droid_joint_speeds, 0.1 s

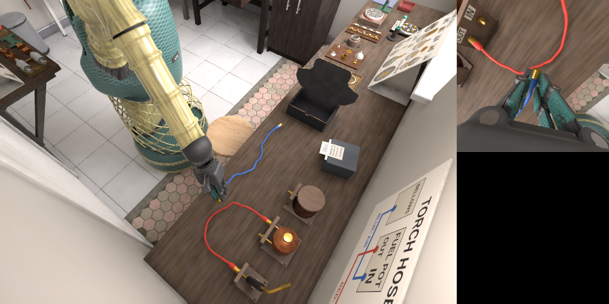R joints 155 16 -26 115 3 -16 52, 652 -544 85, 31 -12 -94, -95 -11 -30, 15. Torso joints 428. Base. Camera 805 -814 889, -20 47 -86, 93 37 -2

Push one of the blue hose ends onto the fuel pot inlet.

[0.05, 0.03, 0.01, -0.10, -0.31, -0.08, -0.39, 1.00, 0.000, 0.000, 0.000, 0.00]
